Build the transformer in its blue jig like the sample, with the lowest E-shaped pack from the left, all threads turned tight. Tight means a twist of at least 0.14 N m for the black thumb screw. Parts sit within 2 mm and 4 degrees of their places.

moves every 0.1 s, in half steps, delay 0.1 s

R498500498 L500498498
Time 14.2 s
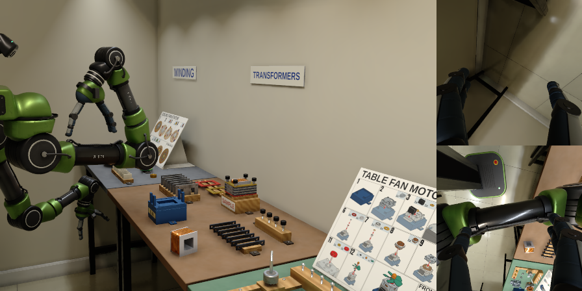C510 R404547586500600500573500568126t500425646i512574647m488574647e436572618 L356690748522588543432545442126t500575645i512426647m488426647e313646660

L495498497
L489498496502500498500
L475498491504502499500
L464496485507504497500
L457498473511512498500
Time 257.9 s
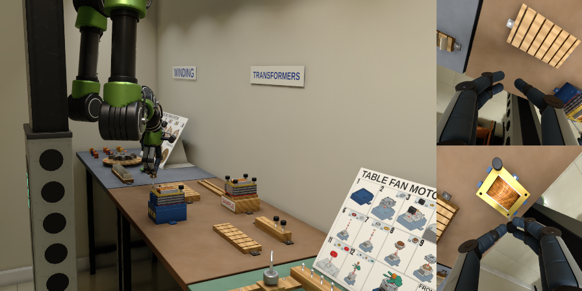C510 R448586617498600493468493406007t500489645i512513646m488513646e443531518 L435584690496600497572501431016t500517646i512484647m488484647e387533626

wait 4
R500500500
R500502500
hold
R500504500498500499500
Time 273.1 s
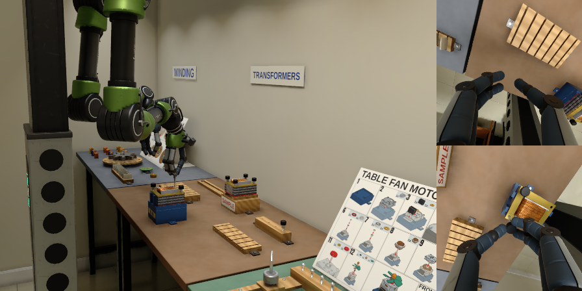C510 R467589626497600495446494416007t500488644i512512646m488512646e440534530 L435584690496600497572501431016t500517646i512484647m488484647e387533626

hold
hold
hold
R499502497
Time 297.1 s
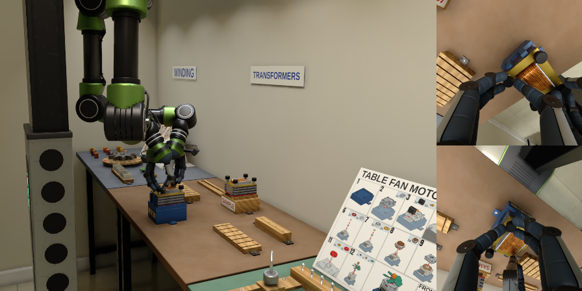C510 R456597602501600505407499537011t500486645i512514646m488514647e445532521 L466597625495600503468501405011t500516646i512488646m488486646e389535644

R499500502500372500500 L502498501500372500500m500498500
R499498502500364500500t500499500m500503500 L502498501500364500500t500501500
R499498502502360501500m500502499 L502498501501362498500
R499498502503368499500 L500498500499368497500i500499500
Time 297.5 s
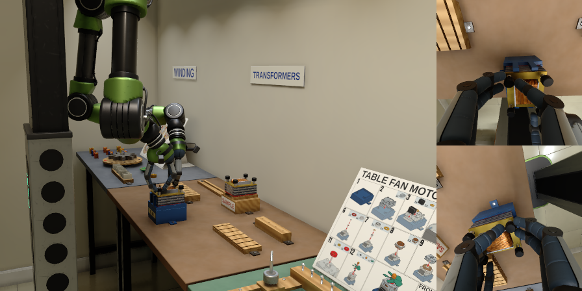C510 R455597602496600503406498466015t500483645i512516646m488516647e445529511 L467597625493600499539502408015t500518646i512486646m488484646e379534644

R498498504504378500500m500498499 L499498502500378496500t500499500
R498498504504400500500t500504500i500496500m500495500 L500498500500398496500t500494500i500504501m500504501
R500496504504422500500t500499500 L502498501500422496500
R503498504504458500500t500499500i500496500m500496500 L502498501499458497500t500499500i500505500m500505500
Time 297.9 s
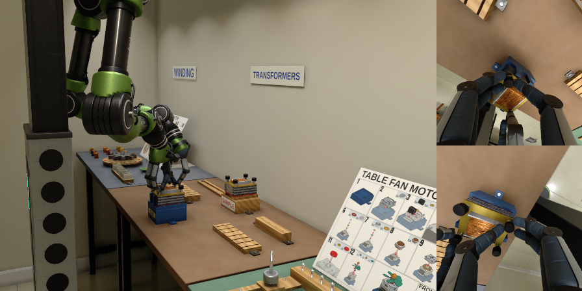C510 R455597602494600500448498415013t500484646i512514646m488514646e438526503 L467597625496600496588502452012t500515646i512487647m488485647e369531646

R501498503503498499500t500499500i500496500m500495500 L500498500499498497500i500506499
R501500498500538500500t500501500i500499500m500499500 L498500499500540500500t500495498i500503498m500504498
R501500498500572500500t500505498i500497498m500496498 L499500497500572500500t500490497i500505498m500507498
R503500499500598500500t500509497i500494497m500494497 L499500497500598500500t500489496m500506498
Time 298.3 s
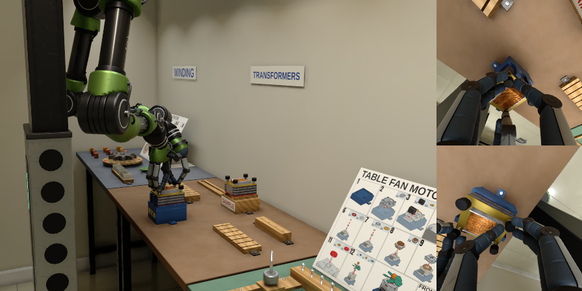C510 R455597602494600501448498415011t500483645i512512647m488512647e436525503 L467597625497600496587501452009t500515646i512490647m488488647e368531647

R503500499501618498500t500511496i500493497m500493497 L499500497500618500500i500505498m500506498
R503498499499632497500i500495498 L497500496500632500500
R501498498499640497500i500494498m500492497 L496498498499640502500t500489496i500506498m500507497
R501498498499640497500 L496498498497638501500t500488495m500508496
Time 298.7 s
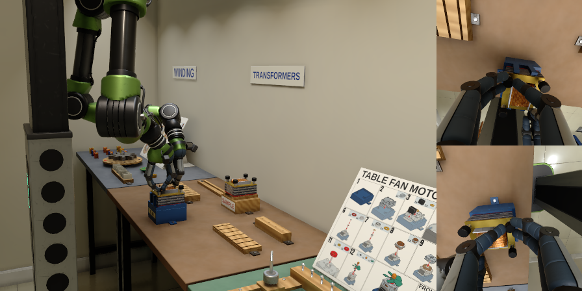C510 R455597602496600504406498466007t500486645i512510645m488512646e444528507 L467597625495600500539502408007t500514646i512490646m488488647e375533644

R499498497499632497500t500508497 L496498500497632501500i500507497
R498498499499614497500 L496498500499616502500m500508497
R498498499498590499500 L496498500499590502500
R498498499498554499500t500504498i500496499m500495498 L496498500501554503500t500493498i500503499m500505499
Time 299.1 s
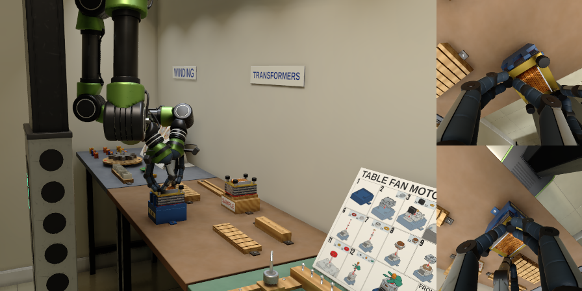C510 R455597602501600506407499537007t500487644i512511646m488512646e445531518 L466597624496600503468501405007t500513646i512491646m488488647e387535644

R500498500498512499500t500501500i500499500m500499500 L497498501501512503500t500499500i500501500m500501500
R500498500500468500500t500499500i500501500m500501500 L499498502501468503500t500502500i500499500m500499500
R501500503499428502500t500497500i500502500m500502500 L499500502500428500500t500503500i500497500m500498500
R501500503499398502500 L499500502500398500500t500503499i500496499m500496499
